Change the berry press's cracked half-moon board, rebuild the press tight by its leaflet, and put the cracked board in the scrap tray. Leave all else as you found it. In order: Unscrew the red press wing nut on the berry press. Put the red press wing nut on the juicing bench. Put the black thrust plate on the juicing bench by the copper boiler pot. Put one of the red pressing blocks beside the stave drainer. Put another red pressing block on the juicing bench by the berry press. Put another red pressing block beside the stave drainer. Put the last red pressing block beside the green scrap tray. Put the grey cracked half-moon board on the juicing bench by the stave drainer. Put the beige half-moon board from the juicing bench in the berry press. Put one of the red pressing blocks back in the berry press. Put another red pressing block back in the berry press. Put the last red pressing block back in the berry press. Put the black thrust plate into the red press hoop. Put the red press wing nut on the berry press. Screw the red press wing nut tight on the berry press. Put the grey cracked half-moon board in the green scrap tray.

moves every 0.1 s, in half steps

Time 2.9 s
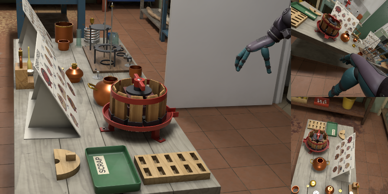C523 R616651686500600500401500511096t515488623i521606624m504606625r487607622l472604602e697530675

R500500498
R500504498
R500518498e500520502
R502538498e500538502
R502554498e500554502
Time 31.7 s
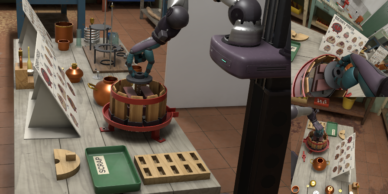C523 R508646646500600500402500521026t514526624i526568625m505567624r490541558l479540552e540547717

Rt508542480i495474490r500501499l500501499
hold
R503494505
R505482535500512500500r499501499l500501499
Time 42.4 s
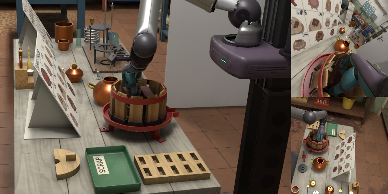C523 R500664642507600501464502593067t517493624i519532578m504619624r487614619l471607601e516568692

hold
hold
Rt500508500m500491501
R502498501m500482504
Rm500480504
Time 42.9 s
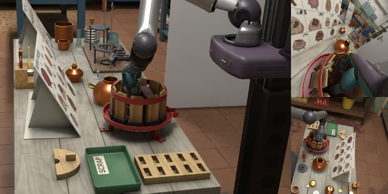C523 R500664642507600501464502593058t517498624i519532578m504609626r487614619l471607601e516568692

Rt499504500m499480502
Rt499509501m499480501
Rt498513501m500480501
Rt497518501m501480501
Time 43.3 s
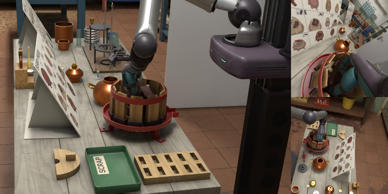C523 R500664642507600501464502593057t517496624i519532578m502605626r487614619l471607601e516568692

Rt496523501
Rt496528500
hold
hold
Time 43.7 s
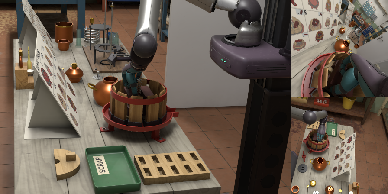C523 R500664642507600501464502593056t515499624i519532578m502607626r487614619l471607601e516568692

R502472501
R502444501
R501412502
R501400502e528442518
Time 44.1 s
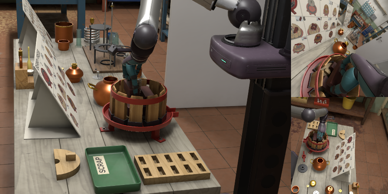C523 R500655642507600501464502593056t514499624i519532578m502607626r487614619l471607601e518563693

R502398501e532434511
R502408501e537424500
R502438501e531438492
R502468501
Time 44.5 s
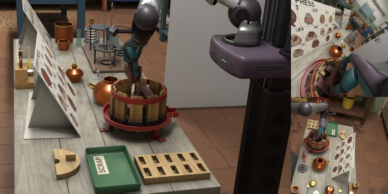C523 R500641642507600501464502593056t514499624i519532578m502607626r487614619l471607601e524551694

hold
hold
hold
hold
R518498468500480500500
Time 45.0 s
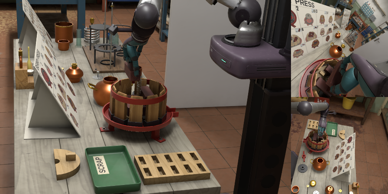C523 R500641642507600501463502593056t514499624i519532578m502607626r487614619l471607601e525550693

R533498435500458500500
R549502402500440500500
R554508391499432502500e479508429
R556518385499428502500e476516424
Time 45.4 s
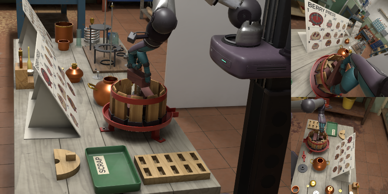C523 R507641626506600504435501576056t514499624i519532578m502607626r487614619l471607601e523549685

R556530387500428500500e475524420
R554542391500428500500e476530418
R553550395498428499500e480532419
R552560400498428499500e481538422
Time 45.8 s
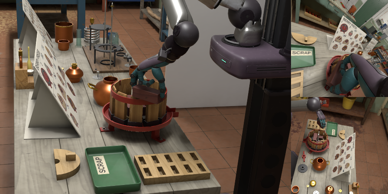C523 R516649607504600506409501542056t514499624i519532578m502607626r487614619l471607601e519554671

R549570404498428499500e482546424
R546580411498428499500e483554429
R542590419498426499500e486560433
R537598429498426501500e488562442
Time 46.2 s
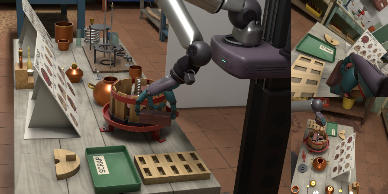C523 R524663591502600508400502500056t514499624i519532578m502607626r487614619l471607601e516562658

R532604440498428501500e486566454
R525604457498434501500e486564471
R517596471498442499500e489560482
R508580488500462500500e491552489
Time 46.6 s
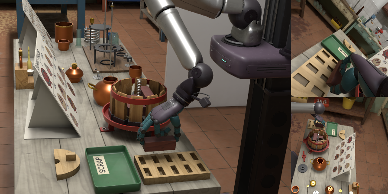C523 R528680584499600508407502463056t514499624i519532578m502607626r487614619l471607601e514573651

R503560497
R501534502
hold
hold
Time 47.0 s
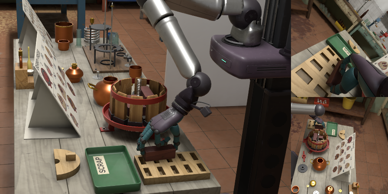C523 R528686583498600508409502458056t514499624i519532578m502607626r487614619l471607601e513578650

R499500504498500499500
hold
hold
R501500502
Rt504488499m500513497
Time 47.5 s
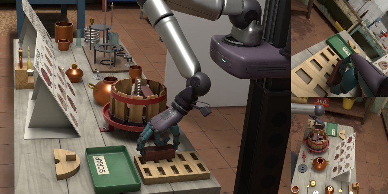C523 R528686583498600507409501458056t514499624i519532578m502607626r487614619l471607601e513578650

Rt507487499m500517495
Rt510488498m500519493
Rt502496499m500508497
Rt496503501m501497501
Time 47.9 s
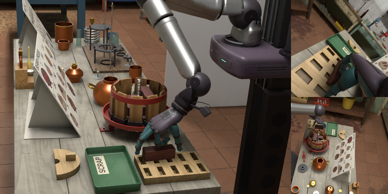C523 R528686584499600507409502458078t523487623i519532578m502626620r487614619l471607601e513579650

Rt494506501m501493503
hold
Rt499503501m501497501
hold
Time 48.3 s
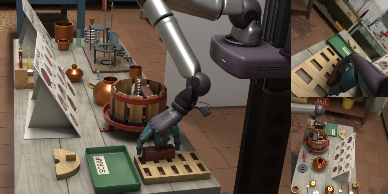C523 R528686583499600507409502458068t517492624i519532578m503619623r487614619l471607601e513578650

Rt500501500
hold
hold
hold
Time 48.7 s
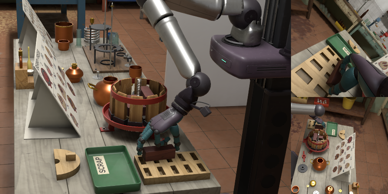C523 R528686583499600507409502458067t517493624i519532578m504618623r487614619l471607601e513578650

hold
R501462504500496500500
R499424510500488500500
R494394534500468500500e514396581
R491390560500446500500e526378626
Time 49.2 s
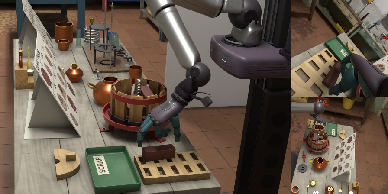C523 R527677585498600507412502452067t517493624i519532578m504618623r487614619l471607601e514569655

R485398587500432500500e544370658
R483406601500426500500e570366668
R482418611500424500500e598366659
R483426618500422500500e622366633
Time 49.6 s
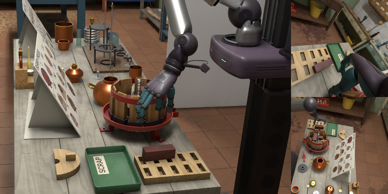C523 R524660600495600506439502421067t517493624i519532578m504618623r487614619l471607601e524547682

R481436624500422500500
R480442627498424499500
R479454631499424498500
R478462635501424498500
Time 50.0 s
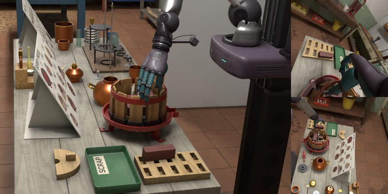C523 R520650620493600502479501402067t517493624i519532578m504618623r487614619l471607601e545528696

R477474637501424498500
R478482635501426498500e530492527
R480492621501436498500
R484498599502446499500
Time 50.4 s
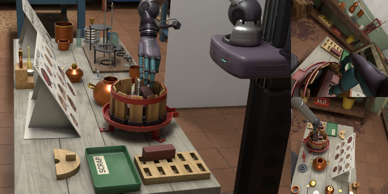C523 R516647642492600499522501402067t517493624i519532578m504618623r487614619l471607601e553525702

R490502564502466499500
R494502534
hold
R501500502
